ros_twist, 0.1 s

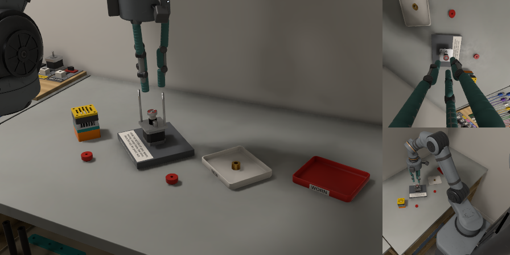R 580 -61 160, -1 -1 -100, -99 -10 1, 31. Base. Camera -217 -584 535, 78 42 -46, 46 -89 -3

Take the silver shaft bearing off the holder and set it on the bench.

twist: {linear: {x: 0.006, y: 0.007, z: -0.031}, angular: {x: 0.00, y: 0.00, z: 0.00}}
gripper: {position: 0.031}
cmd_vel: {linear: {x: 0.000, y: 0.000}, angular: {z: 0.00}}
